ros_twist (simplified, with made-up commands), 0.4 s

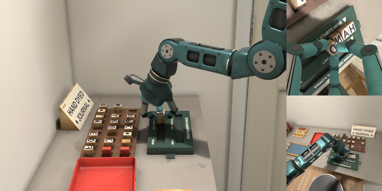R 268 -363 64, -27 -44 -86, -94 -8 34, 20, tips 0 -21 152, 12 7 149, -18 10 152. Camera 713 736 601, -31 -87 -37, -94 35 -3

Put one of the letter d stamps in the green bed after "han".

twist: {linear: {x: 0.003, y: -0.007, z: -0.016}, angular: {x: -0.03, y: -0.02, z: 0.01}}
gripper: {position: 0.006}
thumb: {thumb_x: 0.000, thumb_y: 0.000, thumb_z: 0.000}
index: {index_x: 0.000, index_y: 0.000, index_z: 0.000}
middle: {middle_x: 0.000, middle_y: 0.000, middle_z: 0.000}
